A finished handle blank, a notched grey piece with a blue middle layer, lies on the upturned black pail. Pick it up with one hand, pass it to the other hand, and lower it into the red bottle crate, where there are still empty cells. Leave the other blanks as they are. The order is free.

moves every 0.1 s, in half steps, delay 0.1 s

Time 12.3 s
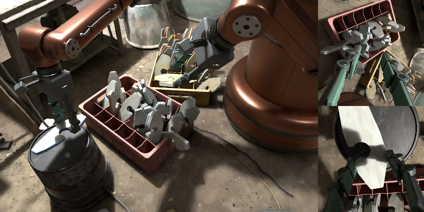C546 R419640373495598482416505553062e476571452 L505603378455579541491450586042e611599357

R623480564441454517500 L440494488
R628490568441452517500 L438496487
R631496569441452517500 L435498491e456470479
R632498571439454518500e638490647 L439500498e463468466
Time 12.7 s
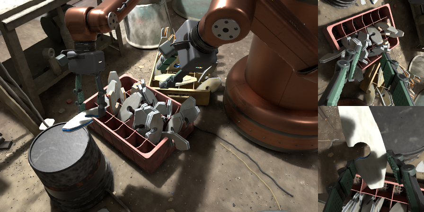C546 R436637382494589455405510531062e491573485 L497603376455579542491450586042e603595355

R632498571439454518500e633482627 L445502501e467470466
R624498570441456517500e623482600 L455504505e474476478
R615498566445458517500e613490574 L463506507
R598498555453466515500e594504544 L471506509501498502500
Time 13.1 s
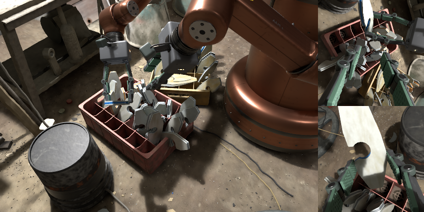C546 R460638394504566425400505499062e513571507 L487603376455579541491450586042e597590350

R576498542463474512500 L481506511
R549498525474482508500 L489504509
R526498513
hold
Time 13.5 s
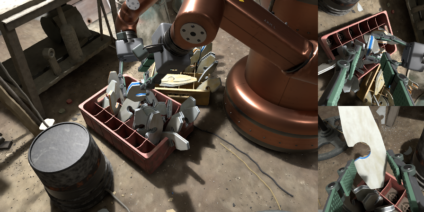C546 R471637401511550414401496485062e527572513 L483604378455579542491450586042e595588351

hold
hold
L494512506
L486524512
L478540522
